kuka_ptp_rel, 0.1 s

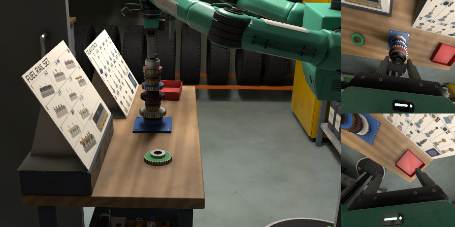R joints 108 26 -94 71 -76 99 -4, 697 -164 1174, -1 0 -100, 75 -66 0, 98. L joints 104 19 -88 67 100 -101 -126, 702 96 1162, 0 0 -100, 7 -100 0, 50. Torso joints 649. Camera 492 1648 1540, 9 -93 -36, -100 -10 1

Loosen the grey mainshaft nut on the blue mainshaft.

L: PTP_REL {A1 -0.04, A2 0.30, A3 0.05, A4 0.53, A5 -0.18, A6 0.34, A7 0.22}
L: GRIP(10.3)
